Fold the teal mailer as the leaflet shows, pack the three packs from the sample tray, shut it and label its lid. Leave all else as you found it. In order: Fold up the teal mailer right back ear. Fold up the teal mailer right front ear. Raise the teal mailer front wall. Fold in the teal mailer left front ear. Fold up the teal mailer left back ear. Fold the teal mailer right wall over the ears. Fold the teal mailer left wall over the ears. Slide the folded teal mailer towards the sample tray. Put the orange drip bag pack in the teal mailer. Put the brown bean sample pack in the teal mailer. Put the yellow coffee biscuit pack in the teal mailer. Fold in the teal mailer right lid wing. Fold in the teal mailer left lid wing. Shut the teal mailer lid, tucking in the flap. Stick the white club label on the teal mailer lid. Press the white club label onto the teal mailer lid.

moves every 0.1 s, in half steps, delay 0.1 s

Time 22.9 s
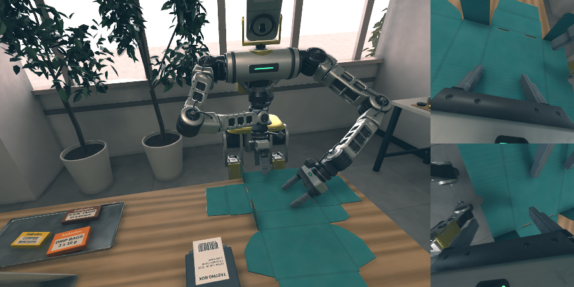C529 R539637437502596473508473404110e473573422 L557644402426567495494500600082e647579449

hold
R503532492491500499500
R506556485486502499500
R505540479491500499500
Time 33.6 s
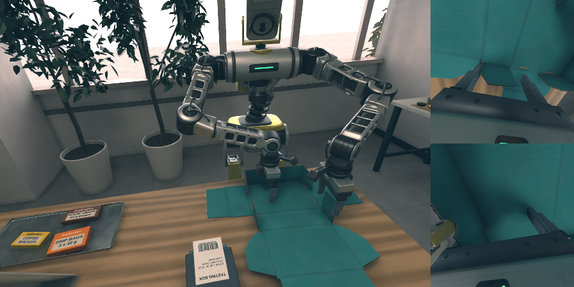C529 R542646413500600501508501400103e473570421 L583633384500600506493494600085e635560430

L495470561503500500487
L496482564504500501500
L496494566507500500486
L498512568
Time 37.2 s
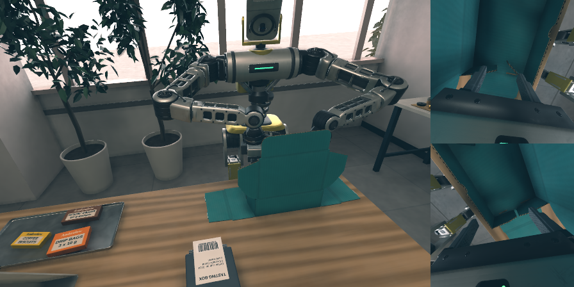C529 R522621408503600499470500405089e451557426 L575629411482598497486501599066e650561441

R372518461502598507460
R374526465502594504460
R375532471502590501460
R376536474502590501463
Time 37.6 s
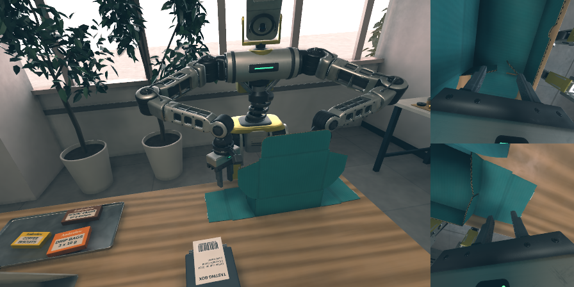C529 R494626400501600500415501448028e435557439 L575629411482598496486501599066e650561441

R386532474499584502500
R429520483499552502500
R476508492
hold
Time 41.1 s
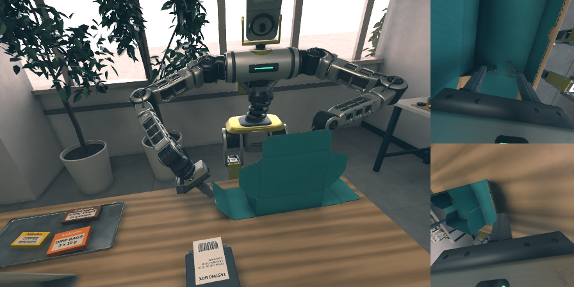C529 R490634397559580509421560488000e428565452 L575629411482598496486501599067e650561441

R530470502494510471514
R536464501494512471500
R540474499494512471540
R552484500495510476539
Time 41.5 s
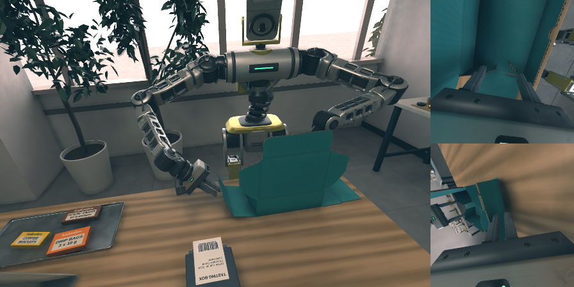C529 R496630398574567503434574490014e426565456 L575629411482598496486501599068e650561441

R560490502495510484529
R569494503492512497500
R569494503489514509494e501488488
R555496503487512518500e501472478
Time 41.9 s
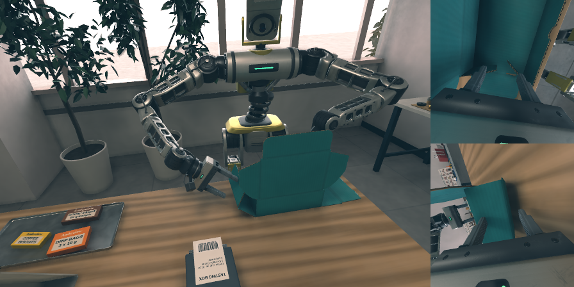C529 R508628399581558493442581491069e426568457 L575629411482598496486501599066e650561441

R536500501488510523500
R529500501487510525500
R530500502488508526500
R526502502489506529485
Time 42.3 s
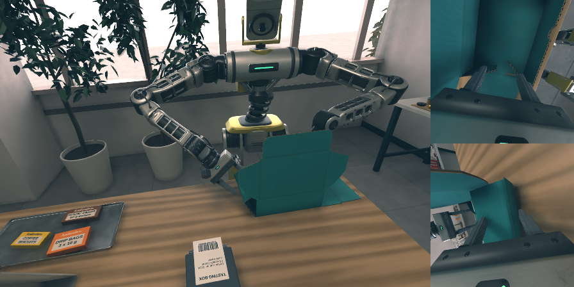C529 R518626399569569478428568489063e428561450 L575629411482598496486501599066e650561441

R520504500487506535500
R517504497485508538500
R516504495485508541495e536516457
R516510495484506553500e559518436
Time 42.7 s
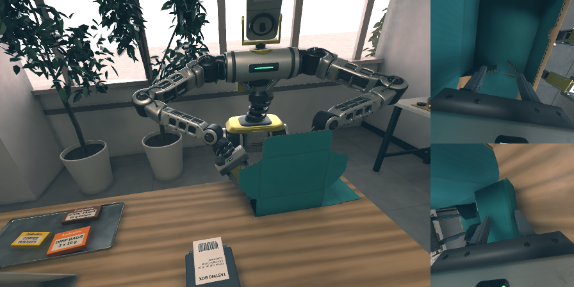C529 R523627400548581467412546486048e434563443 L575629411482598496486501599066e650561441

R519516494482502566492e592524418
R513526492485502558500e592524431
R505534489491502540500
R499542492496502522500
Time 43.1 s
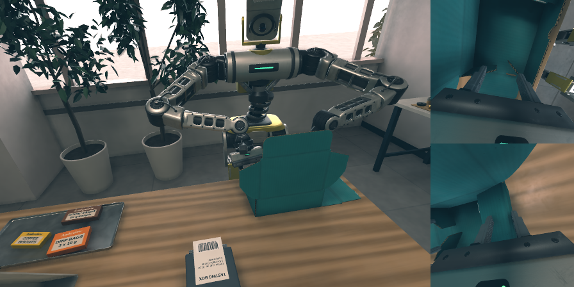C529 R527630399513589456401506485040e451568430 L575629411482598496486501599067e650561441

R498544496
R492538497
R485526497502500501480
R481516496
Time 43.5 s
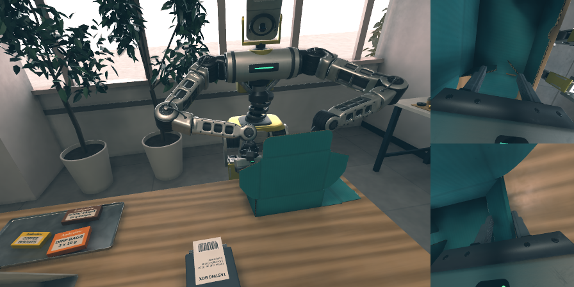C529 R526637399507589455401500485037e452571430 L575629411482598496486501599067e650561441

R485508497500500500477
R488506496
R494504498502500501500
hold
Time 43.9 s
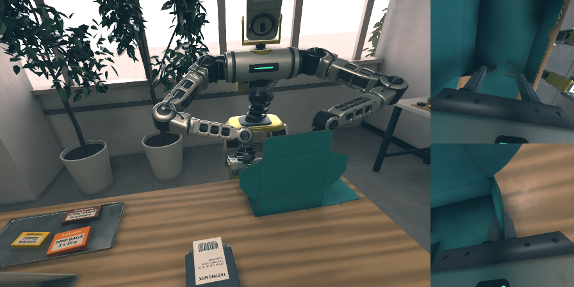C529 R524638398507589455401501485009e450571431 L575629411482598496486501599067e650561441

hold
hold
R496504499
hold
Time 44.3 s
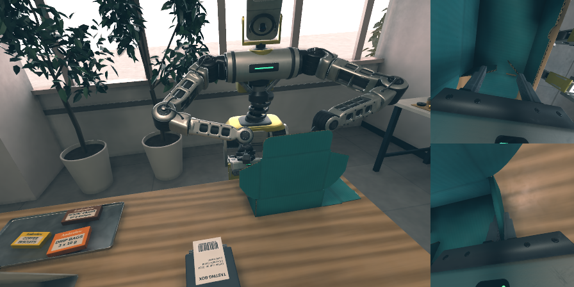C529 R523638398507589455401500485008e450571431 L575629411482598496486501599067e650561441

hold
hold
hold
R500514497 L503512502
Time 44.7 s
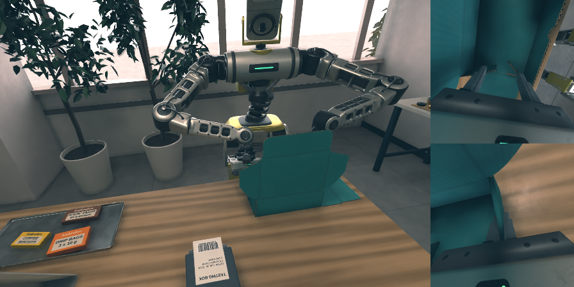C529 R523638398507589455401500485008e451571431 L575629411482598496486501599067e650561441

R502524497503500500510 L503504502
R504526498
R502518497500500500500 L502504501
R500514497
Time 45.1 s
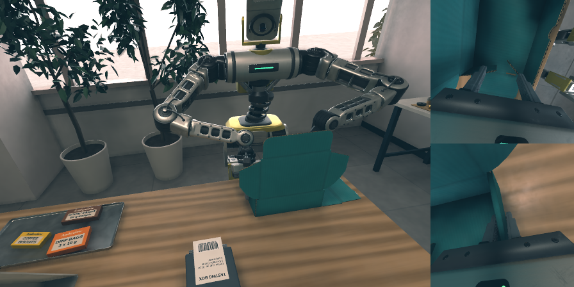C529 R524641398507589456401500485018e451572431 L575629411482598497485501599067e650561441

R498526499
R498530499500500500491
R497530498497500500500 L501504498
R495528496 L506492499
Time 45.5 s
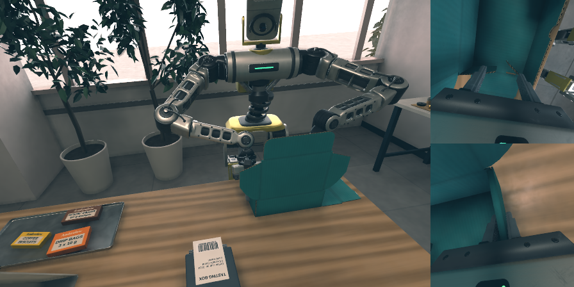C529 R524643398507590457401501485015e452573431 L576628412483598497485501599067e650561441

R498530496 L516478499501496498500
R500534497e506512502 L544478497504468488500
R498534496 L574484497509436477460
L587494499511422478460
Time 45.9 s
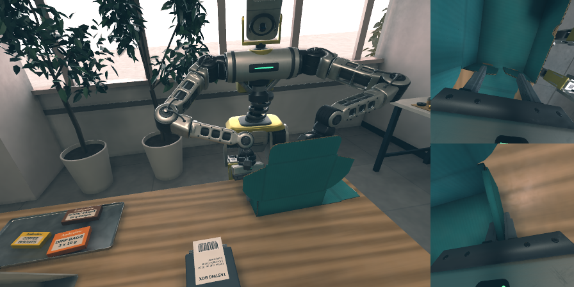C529 R524643399507591458401501485010e452572431 L582624412489599496469500595067e654558444

R498528496493500500505 L589504503509418484460
R499514494 L589514508506416492472
R499500494 L587520509504416498500
R499496494 L588520512500416500500
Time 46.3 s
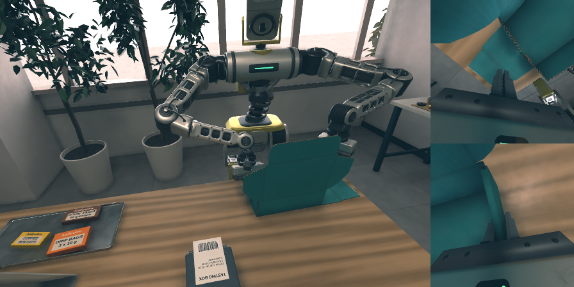C529 R524643399507591460401501485015e452572431 L600625413500600500424500565000e660557451

R499500494 L587520514500416500500e537484561
L587522514500416500500
L581520512500420500500
L550512506500450500500
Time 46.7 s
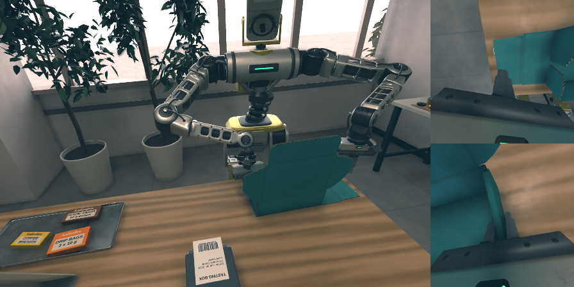C529 R524642398507590457401501485015e452572431 L621630416500600500400500499000e669554468

L516504502
hold
hold
hold
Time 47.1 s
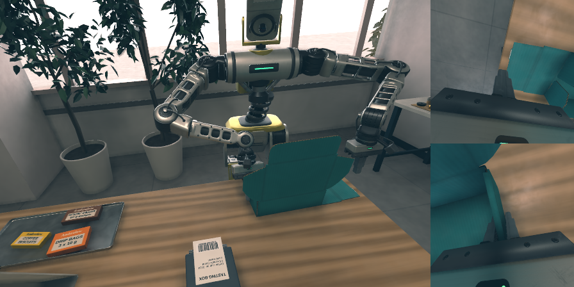C529 R524642398507590457401501485015e451572431 L625631417499600500401499485000e670553469

hold
L498500499
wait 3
R501500498497498500507
R503494500497496500500
R503492500496496499500
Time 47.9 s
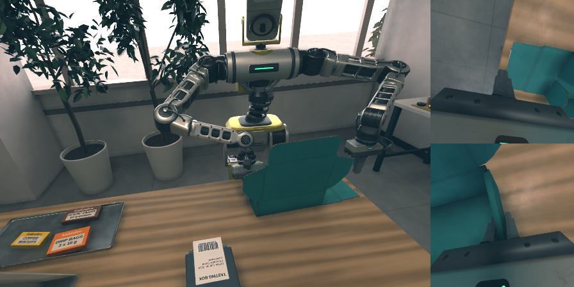C529 R524642398507590457401500484022e451572431 L625631417500600500401500485000e670554469

R501494498
R501496498497500500497
R501498498499500502509
R501498498500500500500
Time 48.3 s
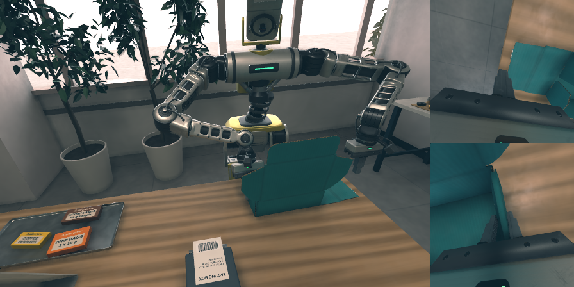C529 R524641398508589455402500483020e451572431 L625631417500600500401500485000e670554469

R498500499500500500490
R500500500500500500490
R500500500500500500494
R500500500500500500494
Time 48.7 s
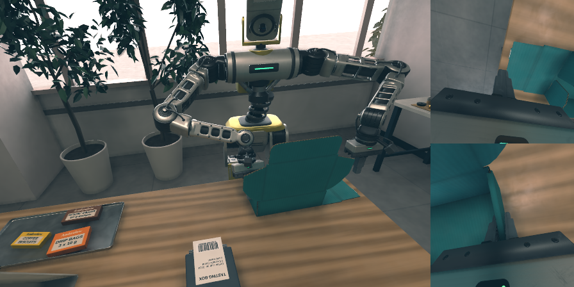C529 R525641398508589456402500482012e451572431 L625631417500600500401500485000e670554469

hold
hold
hold
hold
R500504500
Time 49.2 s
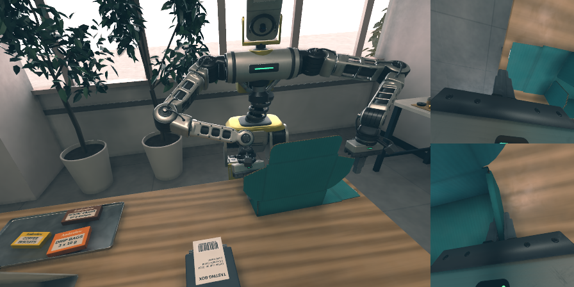C529 R524641398508589456402500482009e451572431 L625631417500600500401500485000e670554469

R500514500
R500522500
R499524502
R499526502
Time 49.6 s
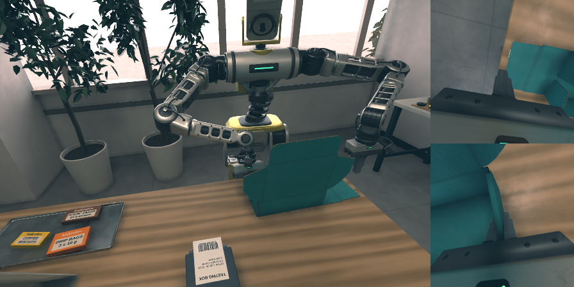C529 R524641398508589455402500482009e451572431 L625631417500600500401500485000e670553469

R499532502
R499536502
R499542502
R499548502
hold
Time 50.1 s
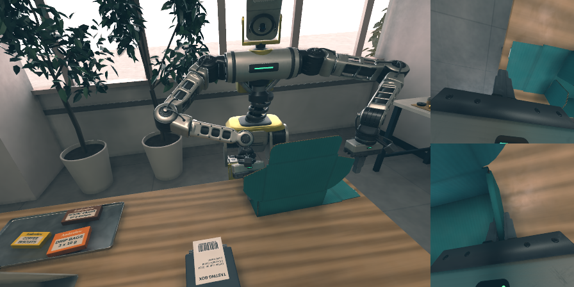C529 R524641398508589454402500482009e451572431 L625631418500600500401499485000e670553469

hold
hold
hold
hold
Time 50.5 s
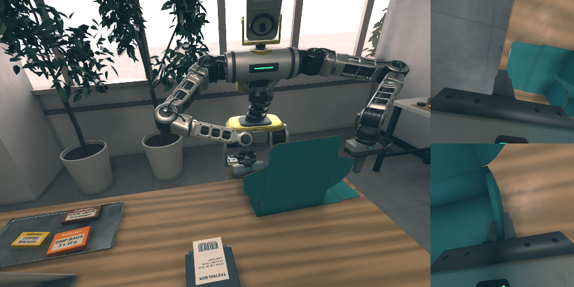C529 R525642398508589454402500482009e452573431 L625631418500600500401499485000e670554469

hold
hold
R500544503503500500504
R500542503
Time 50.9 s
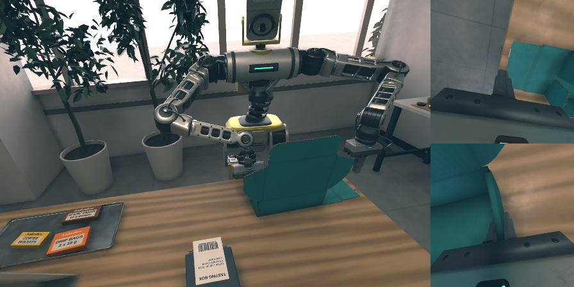C529 R525642398508589454402500483010e452573431 L625631418500600500401499485000e670554469

hold
hold
R498530496492502501497
R498530496492502501506
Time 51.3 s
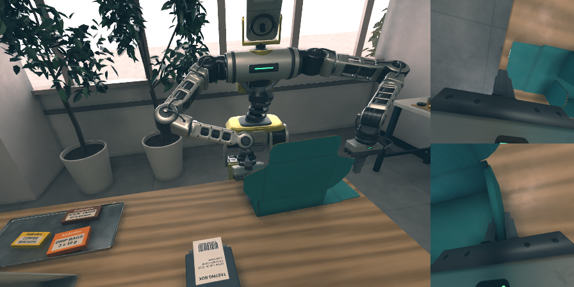C529 R525643399509591459402501482013e452572431 L625631417500600500401499485000e670554469

hold
hold
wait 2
R499520494e503508502
R502514494e506504499
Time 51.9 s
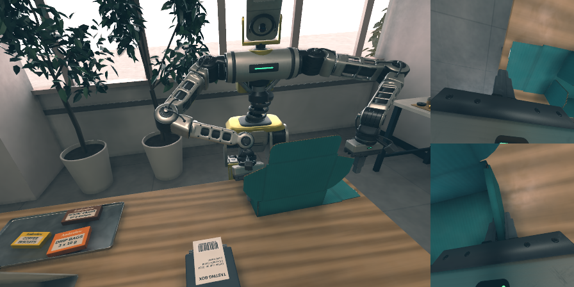C529 R525643399508591459402501482011e452572431 L625631417500600500401500485000e670554469

R502510494
R502508494
hold
R502510494491502499507
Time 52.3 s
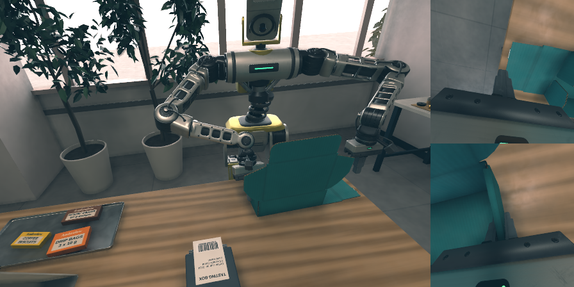C529 R525643399508591459402501482011e452571430 L625631417500600500401500485000e670553469

R501516496
R499522494
R501528496
R501532496490500500500
hold
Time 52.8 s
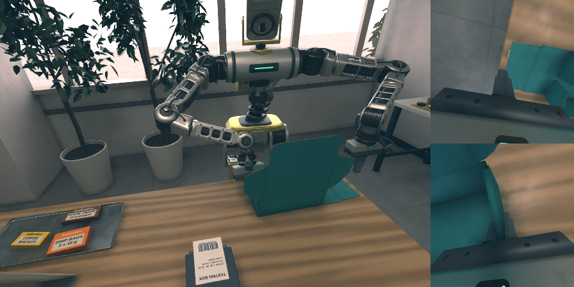C529 R525643399508591459402501482010e452572430 L625631417500600500401500485000e670553469

hold
hold
hold
R501518496491500499490
R501504496
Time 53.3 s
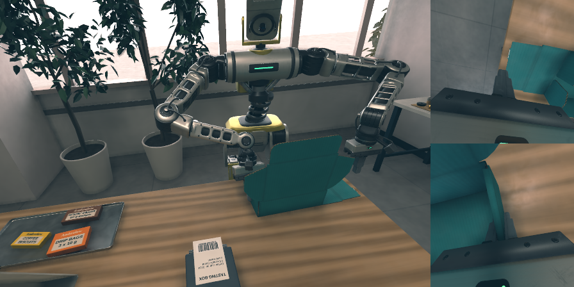C529 R525643398508591459402501482009e452572430 L625631417500600500401500485000e670553469

R501500496
R499500494491502499500
hold
hold
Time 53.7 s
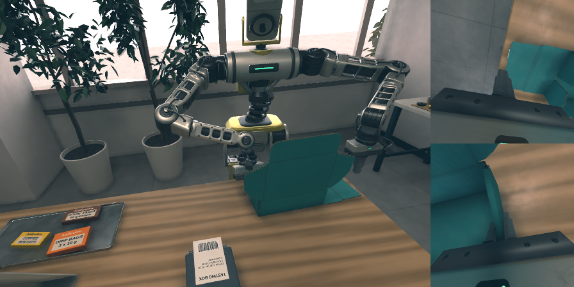C529 R525643398508590457402500482009e452572431 L625631417500600500401499485000e670553469

R500510497
R500514497
R500514497
hold
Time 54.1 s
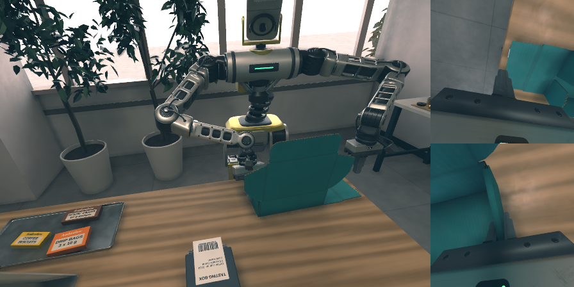C529 R525643398508591458402500482009e452572430 L625631417500600500401500485000e670553469

hold
R498518499493500500508
R498522499
R498526499
R498530499
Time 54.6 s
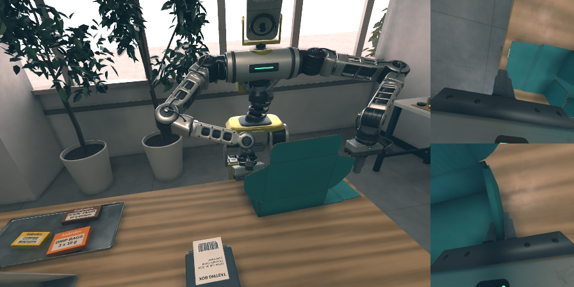C529 R525643398508591459402500482009e453572430 L625631417500600500401499485000e670553469

R498532499
hold
hold
R498532499
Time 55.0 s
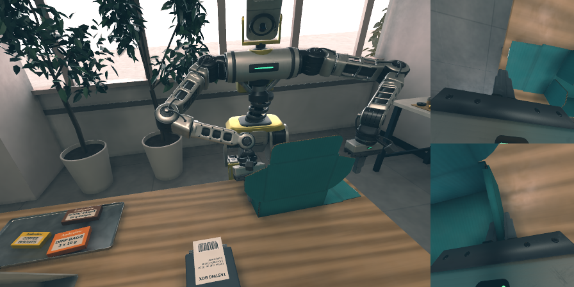C529 R525643398507591459402500482009e453572430 L625631417500600500401499485000e670553469

hold
hold
hold
hold
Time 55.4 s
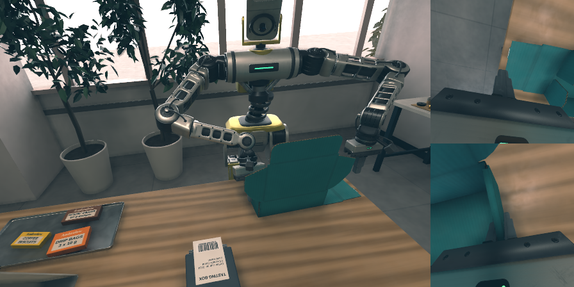C529 R525643398507591459402500482009e453572430 L625631417500600500401499485000e670553469

hold
hold
hold
hold
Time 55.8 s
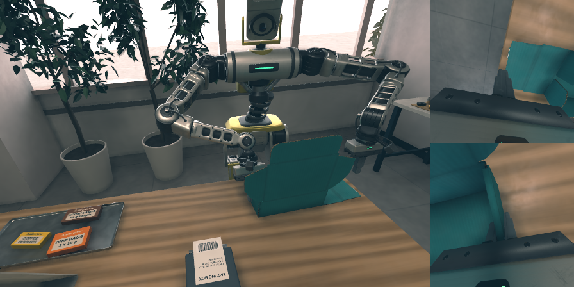C529 R525643398507591459402500482009e453572430 L625631417500600500401499485000e670553469

hold
hold
hold
hold
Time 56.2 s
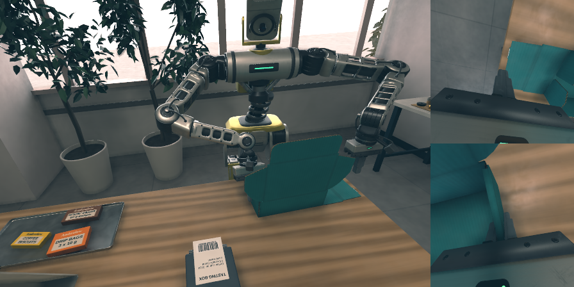C529 R525643398507591459402500482009e453572430 L625631417500600500401499485000e670553469

hold
R500534500491500499509
R501536498
hold
